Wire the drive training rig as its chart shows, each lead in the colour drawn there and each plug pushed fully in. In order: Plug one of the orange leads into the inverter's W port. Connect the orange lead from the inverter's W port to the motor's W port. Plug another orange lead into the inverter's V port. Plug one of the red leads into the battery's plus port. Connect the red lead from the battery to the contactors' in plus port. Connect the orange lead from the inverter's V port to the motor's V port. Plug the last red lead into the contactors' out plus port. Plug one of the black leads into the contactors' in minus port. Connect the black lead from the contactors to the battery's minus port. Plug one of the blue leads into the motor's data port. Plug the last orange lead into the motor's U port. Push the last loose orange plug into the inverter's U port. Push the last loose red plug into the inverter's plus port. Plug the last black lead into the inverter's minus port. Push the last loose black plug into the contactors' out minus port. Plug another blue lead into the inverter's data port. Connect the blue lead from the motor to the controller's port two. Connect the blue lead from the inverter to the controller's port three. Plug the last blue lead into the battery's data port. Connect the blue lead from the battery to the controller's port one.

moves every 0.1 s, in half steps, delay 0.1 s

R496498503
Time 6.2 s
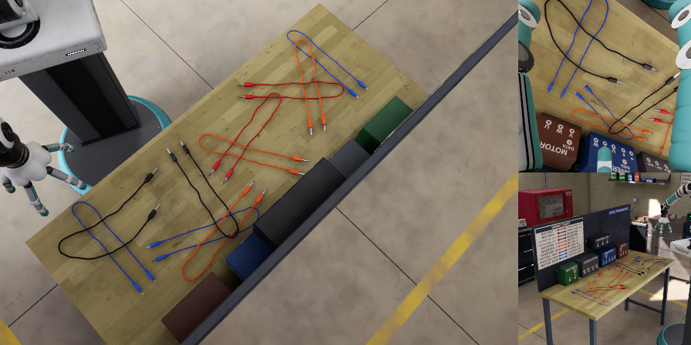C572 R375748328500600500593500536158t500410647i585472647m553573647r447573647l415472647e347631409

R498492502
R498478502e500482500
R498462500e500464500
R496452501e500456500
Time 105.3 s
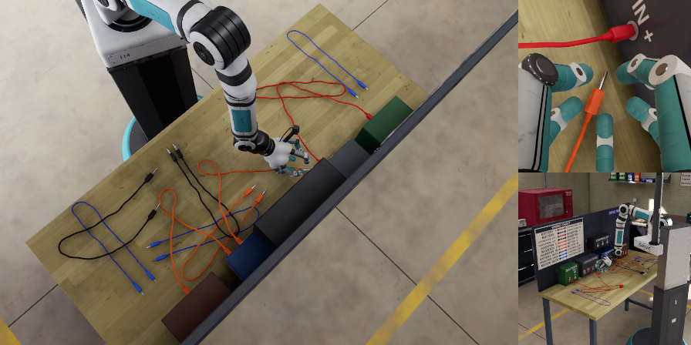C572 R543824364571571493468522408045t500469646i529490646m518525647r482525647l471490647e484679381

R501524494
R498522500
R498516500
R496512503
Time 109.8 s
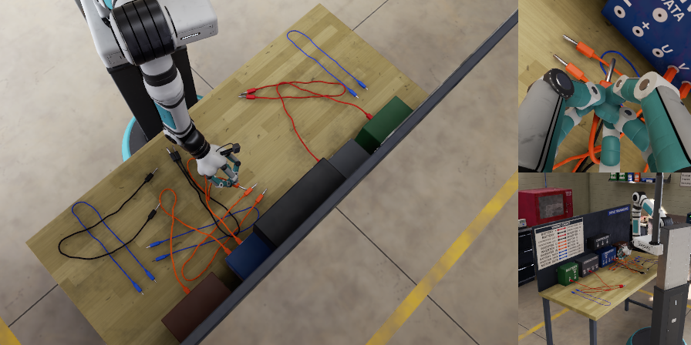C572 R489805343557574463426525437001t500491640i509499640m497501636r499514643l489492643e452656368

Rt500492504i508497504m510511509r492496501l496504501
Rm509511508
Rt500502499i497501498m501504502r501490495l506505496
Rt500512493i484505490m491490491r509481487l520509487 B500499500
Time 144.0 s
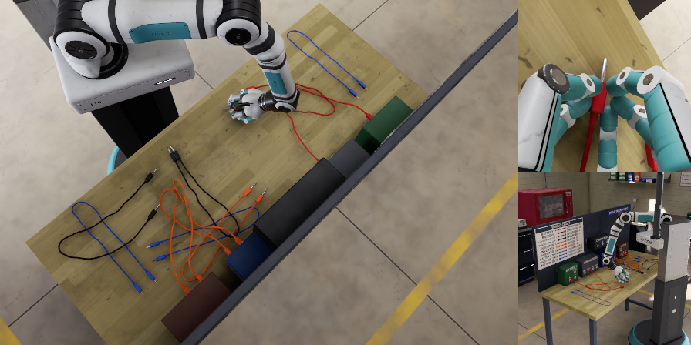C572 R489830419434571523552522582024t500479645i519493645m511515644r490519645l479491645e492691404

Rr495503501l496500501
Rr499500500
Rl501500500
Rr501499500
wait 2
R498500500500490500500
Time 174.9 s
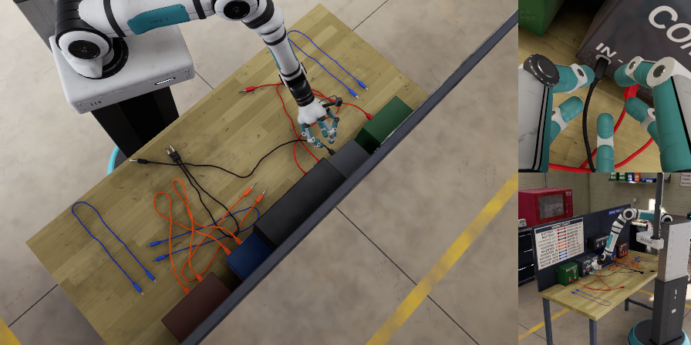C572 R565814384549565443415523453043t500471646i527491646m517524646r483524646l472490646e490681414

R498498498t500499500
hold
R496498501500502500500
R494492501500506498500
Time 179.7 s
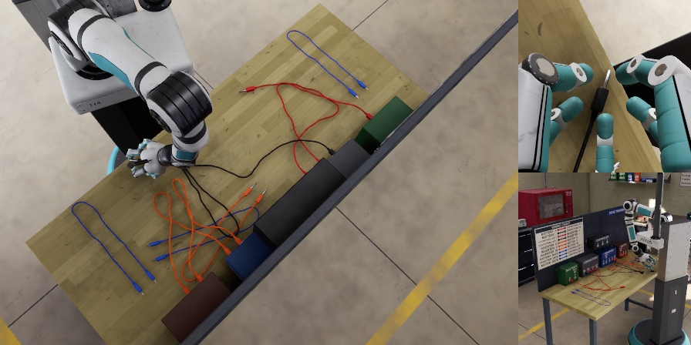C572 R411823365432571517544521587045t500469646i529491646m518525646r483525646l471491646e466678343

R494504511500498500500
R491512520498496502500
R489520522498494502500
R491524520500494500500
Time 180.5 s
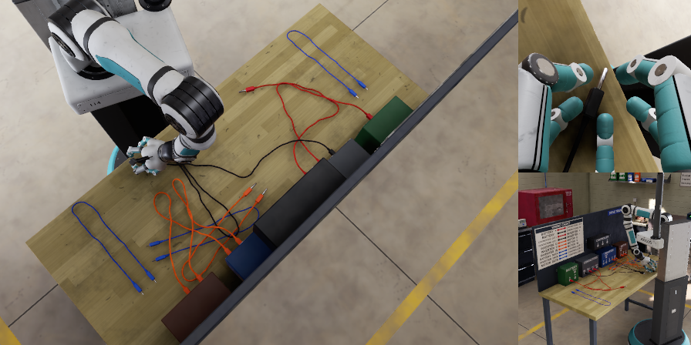C572 R410830370430570514540522589045t500469646i529491646m518525646r483525646l471491646e471686346

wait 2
Rr498501501l498500501
Rt500501500i499500500m499499500r499500501l499501501
Rt500505500i495502500m497496500r501497501l503502501
Rt500508500i492503500m495493500r503494501l506503501
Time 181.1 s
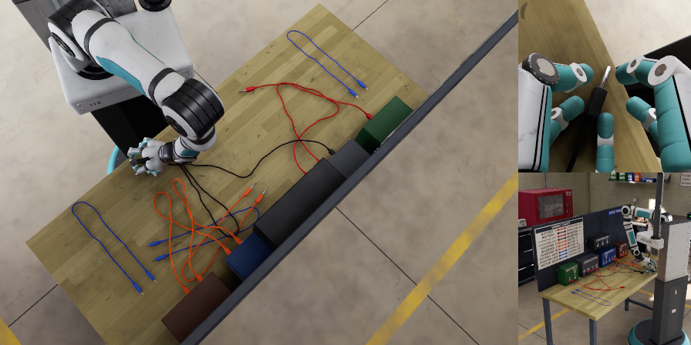C572 R410831370430571514540522589043t500470646i528491646m518524646r484524646l473490646e471688346

Rt500510500i490503500m494492500r505492500l509504500
Rt500511500i489503500m493491500r506491500l511504500
Rt500511500i489504500m493491500r502497500l503501500
Rt500501499i497501498m498498498r502495497l504502497
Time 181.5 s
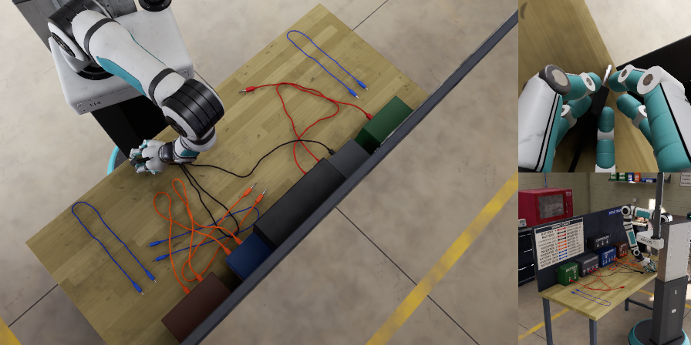C572 R409831370430570514540522589022t500482647i518494647m511515647r489518648l481492648e471688345

Rt500504495i490503492m494492492r507487491l513506491
Rt500511490i482506485m489485485r513479484l523510484
Rt500516488i478507482m487481482r515475480l527512480
Rt500513491i483506486m489484486r511477483l522513482
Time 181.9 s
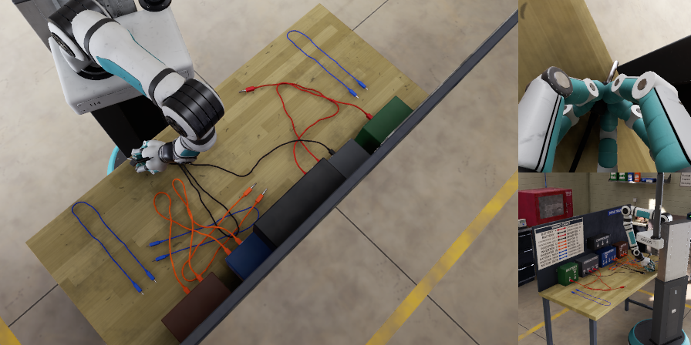C572 R409831370430570514540522589009t500488642i507497640m506508641r495514643l487491643e471688346

Ri485505488l521514483
Rr509478484
Rt500507496i492503494m492490492r505484490l515512489
Rt500506497i493503496m493492494r503485492l513511491
Rr503485491l513511490
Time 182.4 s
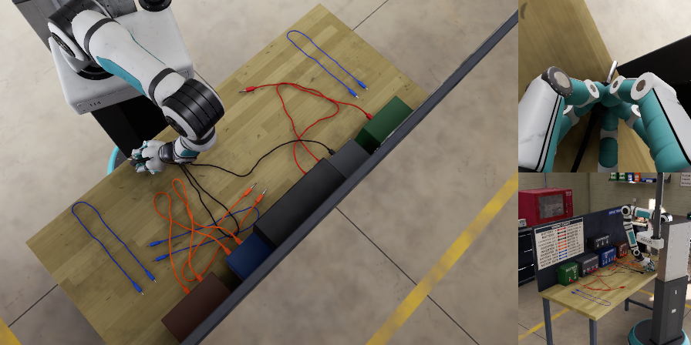C572 R409831370430570514540522589008t500488642i506497639m506508641r496514643l488491643e471688346

Ri493503495m493491493r504484491
R498498502t500507496i492503494r504483490l514512489
R498488502m492490492
R500476500t500508495i491504493r505482489l515512488
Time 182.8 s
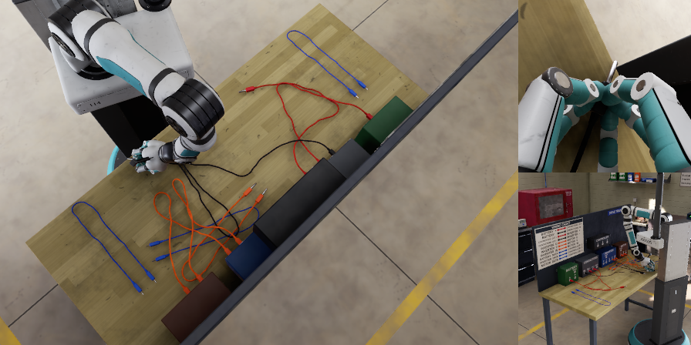C572 R410831370430570514540522589009t500488642i507497640m507508641r496514643l488491644e471688346

R506464497m492489491l516512488
R515454494500498500500i490504492r505481488
R529446489500492498500t500509494m491488490l517513487
R544444485499484496500i489504492r506480487
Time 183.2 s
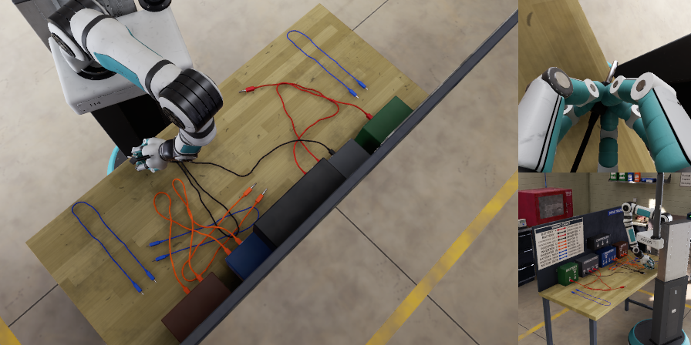C572 R412824369430571513539522589009t500488642i506497640m506508641r496514643l488491643e471680348

R554450481499476494500m491488489l517513486
R561458478497470494500t500509494i489504491m490487489l518514486
R563466476499466492500
R563472476499464492500
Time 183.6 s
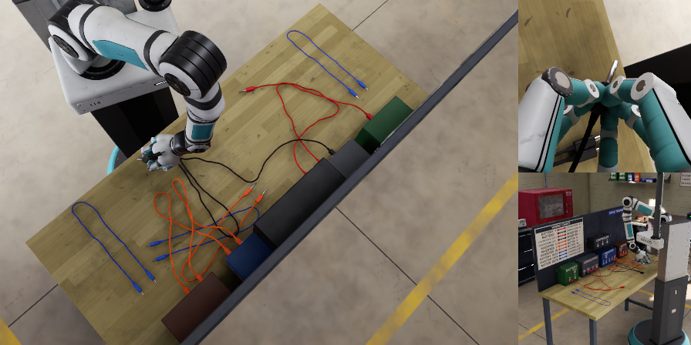C572 R424813364432573500524522594008t500488642i506497639m506508641r496514643l488491643e473665360

R561478476499464492500i489504492
R561482476501466492500r506479487
R559484476501466492500
R559486478501464492500
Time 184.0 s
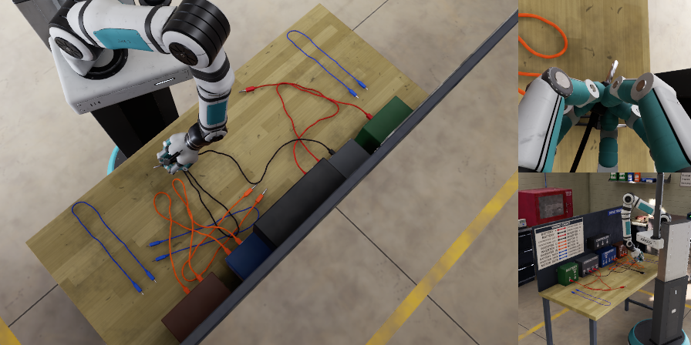C572 R438808358439577483499521598008t500488642i506497639m506508641r496514643l488491643e474658370

R559488478503464491500
R559490476503466491500
R559492476503464491500r505479486
R559494476503464491500
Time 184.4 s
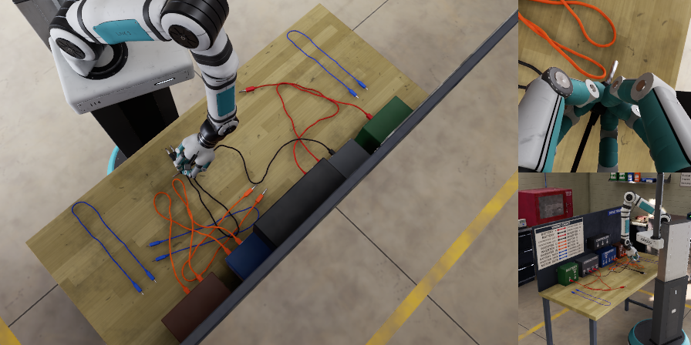C572 R453806353450581469474520594008t500488642i506497639m506508641r496514643l488491643e474653375

R553494479503468491500
R546496483503474493500t500510493i488505490m490486488r506478485l519515484
R538498486503482495500
R532498487502490498500
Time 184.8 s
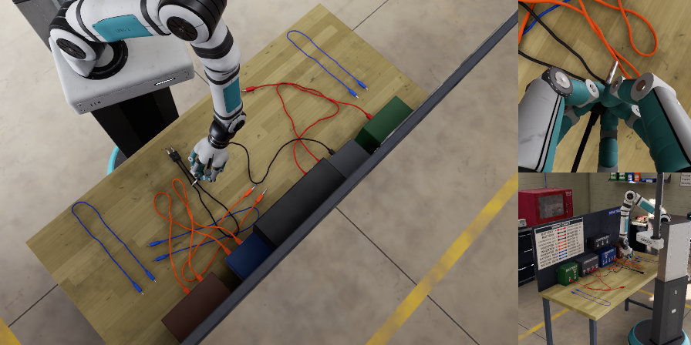C572 R465805348464584461453520586008t500488642i506497639m506508641r496514643l488491643e473651377

R517498491i488504491
hold
R498498500500500498500r505478486
hold
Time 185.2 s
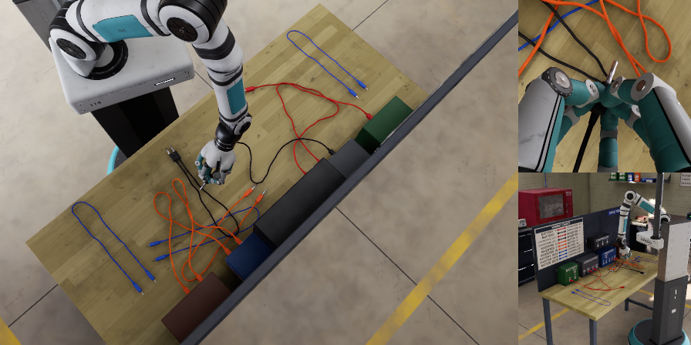C572 R470805345466585460449520584008t500489641i506498639m506508641r496514643l488491643e473651377

hold
R496498503
Rl519516484
B499503500
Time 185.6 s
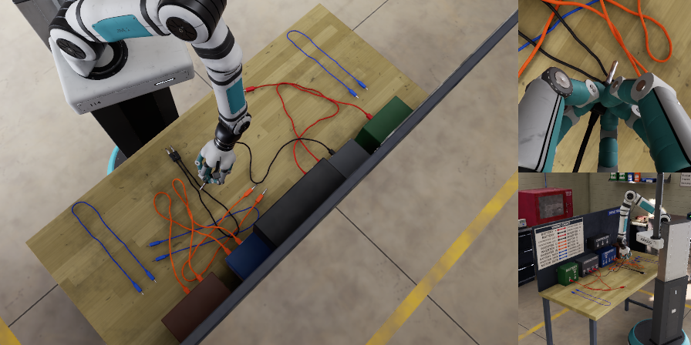C572 R470805346467585460450520584008t500489641i506498639m506508641r496514643l488491643e473651377

B496511500
B492522500
B488530500
Rr504477486 B487532500
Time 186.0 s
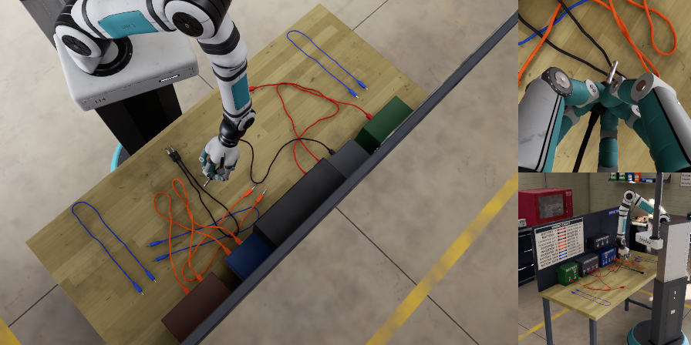C572 R475805350467585460450520584008t500489641i506498639m506508641r496514643l488491643e477651381

B490528500
B494518500
Rt500511493i487505490m489486487r505477484
Rm489485487r505476484l520517483
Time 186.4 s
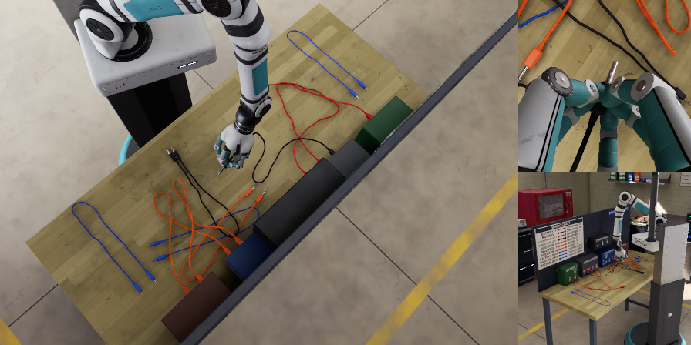C572 R484805358466585459450520584008t500489641i506498639m506508641r496514643l488491643e486651389

hold
hold
hold
hold
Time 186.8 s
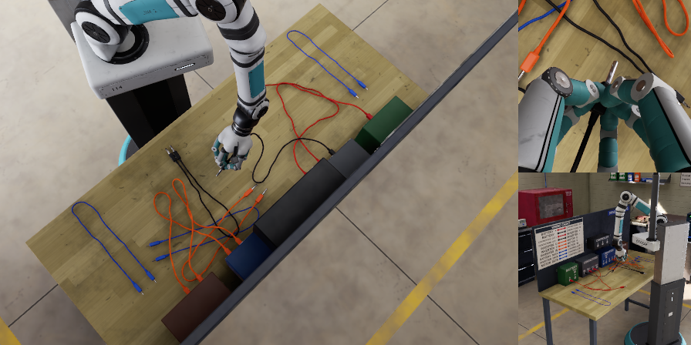C572 R483805357467585460450520584008t500489641i506498639m506508641r496514643l488491643e486651389

hold
hold
R501488504500494500500
R507478509498488502500r505475484l520517482
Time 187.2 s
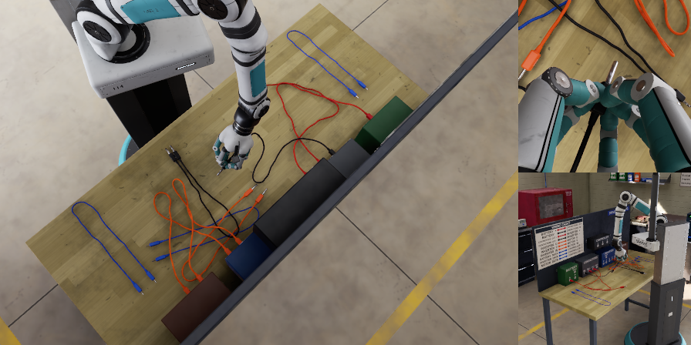C572 R483805357467585460449520584008t500489641i506498639m506508641r496514643l488491643e486651389

R521472519496480503500
R535474527496476503500
R552480536496472503500
R566484544494468503500
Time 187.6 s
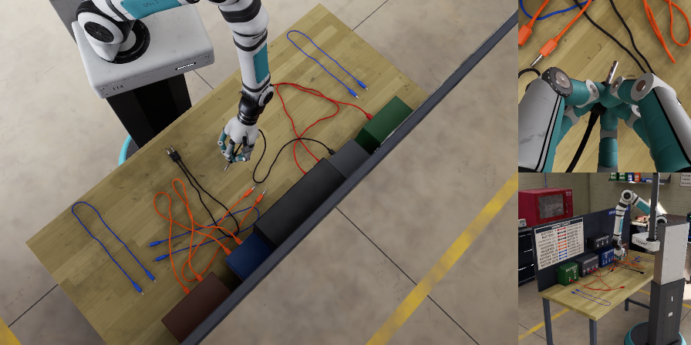C572 R490799362472584453436520574008t500489641i506498639m506508641r496514643l488491643e486647396

R571488550494468503500
R575494549496468503500r504475484l520518482
R577498549496468503500
R577502549494470503500i486505489m489485486l521518481
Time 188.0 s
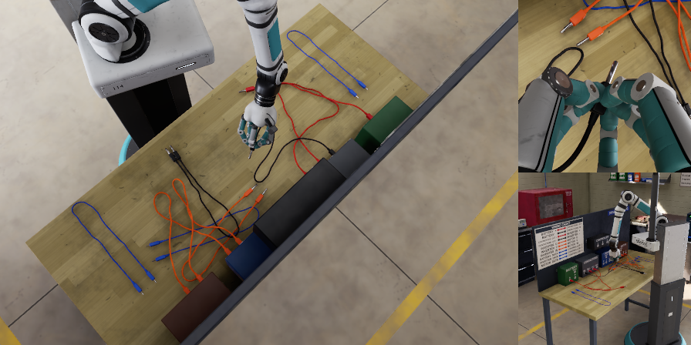C572 R507797372483581444419521555008t500489641i506498639m506508641r496514643l488491643e488648408

R577506551494470501500
R579506550496470501500r505475483
R579508548496470501500
R580510546494470501500
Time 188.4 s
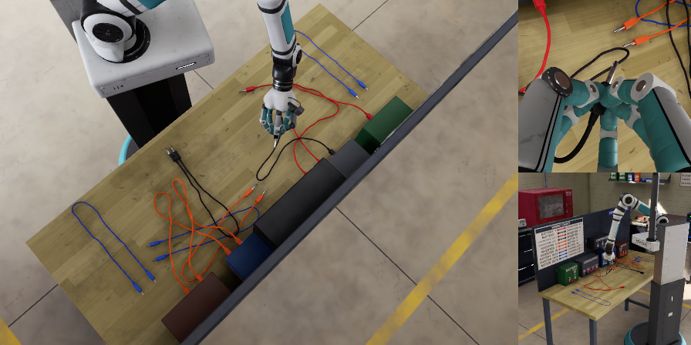C572 R525799383495578438409521534008t500489641i506498639m506508641r496514643l488491643e492653418

R580514546494470499500
R580516546496470499500
R578516546496470499500
R580518544496470499500
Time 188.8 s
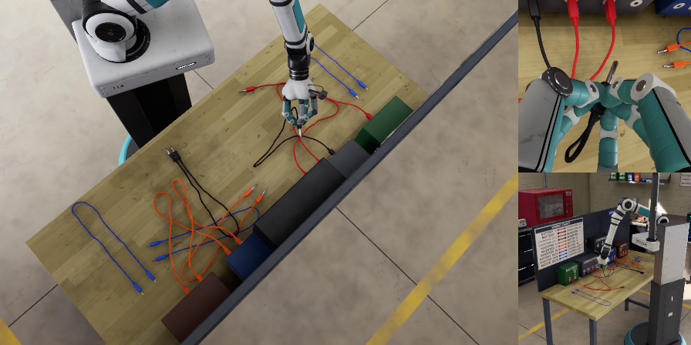C572 R544802393509576435403522512008t500489641i506498639m506508641r496514643l488491643e496661426

R580522542496470499500
R579524540496470499500r504474483
R579528536496470499500
R578532534495468497500
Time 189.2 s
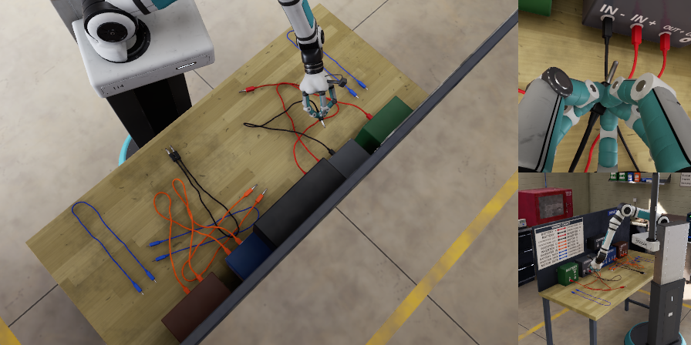C572 R563808403524573436403521489008t500489641i506498639m506508641r496514643l488491643e499671432

R578536530495468497500
R574540523495470497500
R563544514495472497500
R551544504497474496500l521519480
